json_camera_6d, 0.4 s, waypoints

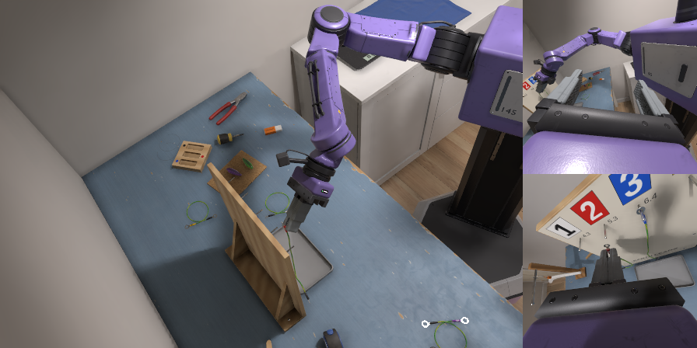R 66 113 988, -41 89 21, -43 -39 81, 4. L 573 -21 824, -54 -59 60, 82 -22 52, 94. Camera 2007, -17 -55 -82
{"right": {"position": [0.066, 0.113, 0.988], "rotation": [-0.803, -0.239, -0.545, -0.433, -0.394, 0.811], "gripper": 0.004}, "left": {"position": [0.573, -0.021, 0.824], "rotation": [0.175, -0.774, -0.609, 0.822, -0.225, 0.523], "gripper": 0.094}}

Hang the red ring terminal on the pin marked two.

{"right": {"position": [0.056, 0.120, 0.985], "rotation": [-0.803, -0.239, -0.546, -0.433, -0.394, 0.810], "gripper": 0.000}, "left": {"position": [0.573, -0.021, 0.824], "rotation": [0.175, -0.774, -0.609, 0.822, -0.225, 0.523], "gripper": 0.094}}
